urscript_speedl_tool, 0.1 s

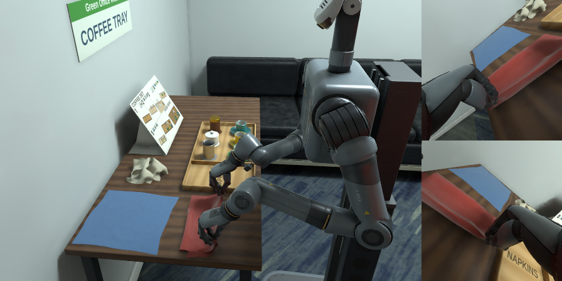R 21 811 1050, 0 100 -4, -100 0 7, 0, tips 16 37 124, 24 51 125, 6 51 125, -13 47 121. L -10 811 816, 1 100 5, 98 0 -18, 0, tips 17 -38 123, 24 -51 125, 6 -52 124, -13 -48 121. Base. Camera 868, -1 49 87, 100 2 0

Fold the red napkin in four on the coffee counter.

speedl(in_tool([0.006, -0.068, 0.054, 0.00, 0.00, 0.00]), a=5) # right
rq_move(255) # right
set_thumb([0.000, 0.000, 0.000]) # right
set_index([0.000, 0.000, 0.000]) # right
set_middle([0.000, 0.000, 0.000]) # right
set_ring([0.000, 0.000, 0.000]) # right
speedl(in_tool([0.005, 0.068, 0.054, 0.00, 0.00, 0.00]), a=5) # left
rq_move(255) # left
set_thumb([0.000, 0.000, 0.000]) # left
set_index([0.000, 0.000, 0.000]) # left
set_middle([0.000, 0.000, 0.000]) # left
set_ring([0.000, 0.000, 0.000]) # left
set_base([0.000, 0.000, 0.00])
